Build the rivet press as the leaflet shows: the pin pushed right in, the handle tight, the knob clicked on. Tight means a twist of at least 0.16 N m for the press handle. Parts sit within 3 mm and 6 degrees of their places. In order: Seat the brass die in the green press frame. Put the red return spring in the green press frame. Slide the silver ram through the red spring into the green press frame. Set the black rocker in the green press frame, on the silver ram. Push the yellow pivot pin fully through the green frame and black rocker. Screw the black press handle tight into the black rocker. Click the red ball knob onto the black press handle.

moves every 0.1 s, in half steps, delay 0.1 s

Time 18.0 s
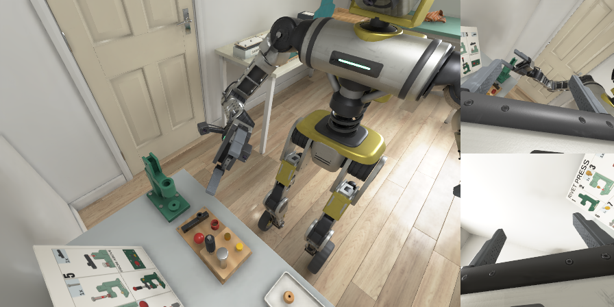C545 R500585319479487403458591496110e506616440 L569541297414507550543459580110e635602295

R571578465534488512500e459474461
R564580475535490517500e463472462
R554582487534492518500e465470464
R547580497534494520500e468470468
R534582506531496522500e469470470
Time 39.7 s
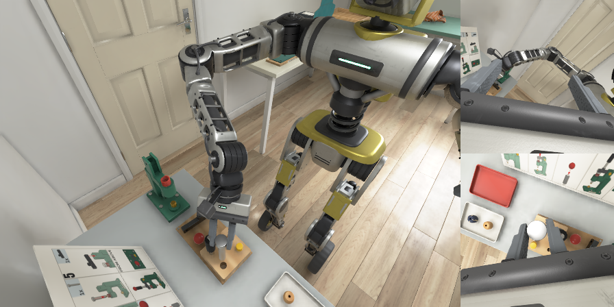C545 R496626305490589456402500522029e480560396 L569541297414507550543459580110e635602295

R471430571500522500500
R460444584500528500500
R454452586500530500500
R446458584500532500500
R440460582500534500500
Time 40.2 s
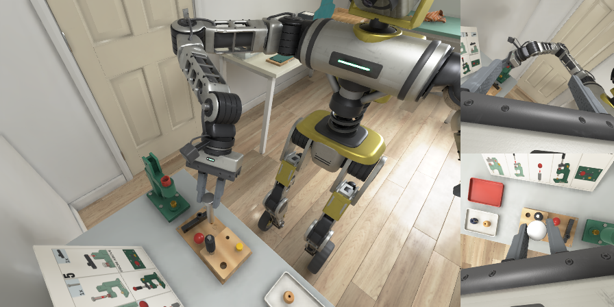C545 R486607325480589459410500543029e473549417 L569541297414507550543459580110e635602295

R431464578500534500500
R426468574500534500500e498486568
R419472570500534500500e502488565
R416474567500534500500e504492557
R411480559500532500500e505498547
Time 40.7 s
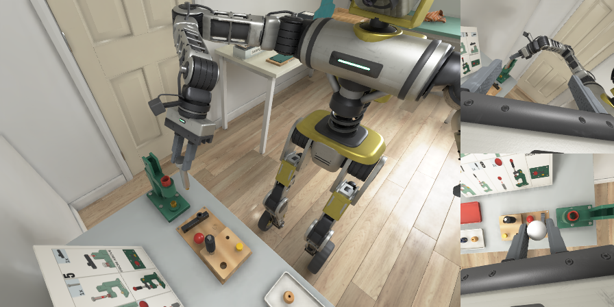C545 R469599343470589466425500567029e472546433 L569541297414507550543459580110e635602295

R416488550500530500500e504500535
R444514533500520500500
R475534513
R495530503501502502500
R500510500
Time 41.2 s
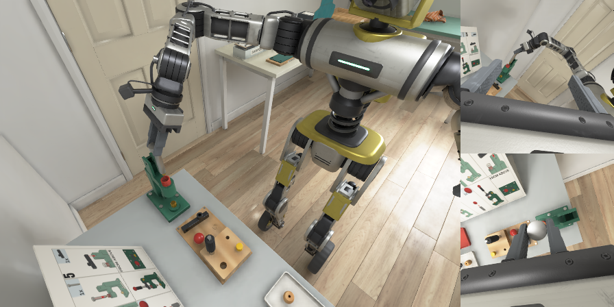C545 R452600354464589473441501581029e473547441 L569541298414507550543459580110e635602295

R502498499500500500500
R502498501
R500498500
hold
R500500500
R500510500
